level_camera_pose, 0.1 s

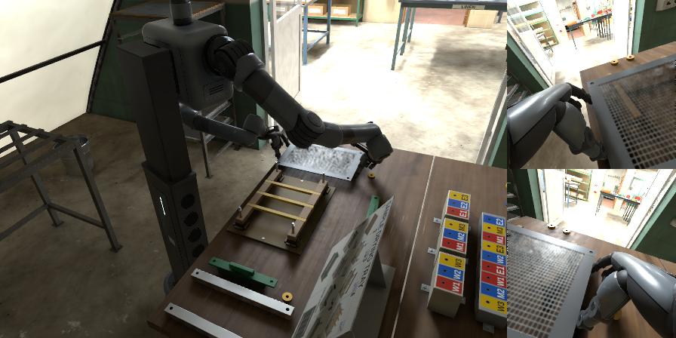R 377 873 1228, -32 93 18, 55 3 84, 58, tips 16 -4 123, 28 97 125, 6 44 75, -13 40 67. L 74 874 1386, 33 93 -16, -37 -3 -93, 58, tips 16 5 123, 28 -97 125, 6 -44 75, -13 -41 67. Base. Camera 893, -4 57 82, 100 6 0
R594718557468593518555503584058t500500500i500500500m500500500r500500500 L519718597533593484463497407058t500500500i500500500m500500500r500500500 B500500500

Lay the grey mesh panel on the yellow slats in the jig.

R594717557468593518555503584059t501499500 L519717596534593484463497407059t502500501
